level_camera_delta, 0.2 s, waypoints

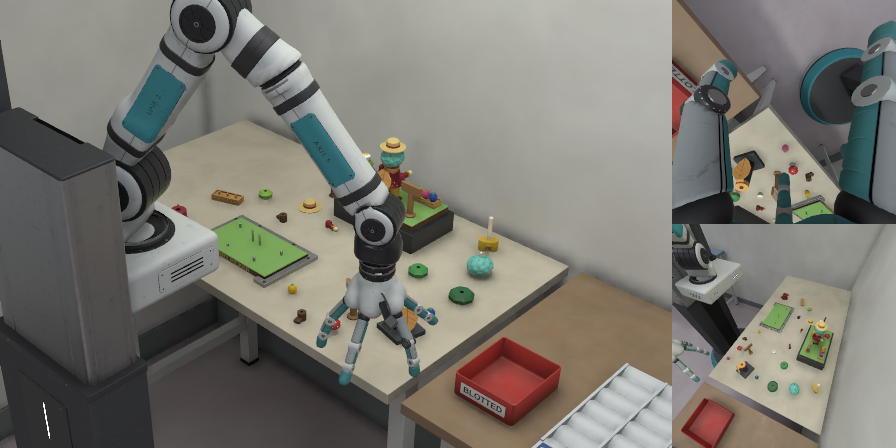R 80 1041 1342, 0 100 0, -73 0 69, 158, tips 0 -89 147, 113 -37 129, 52 72 147, -52 72 147, -113 -37 129. Base. Camera 1176, 1 51 86, 100 -2 0

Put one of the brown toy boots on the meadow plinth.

R490498535500510500489t500509500i500500500m495493500r505493500l500500500 B500500500
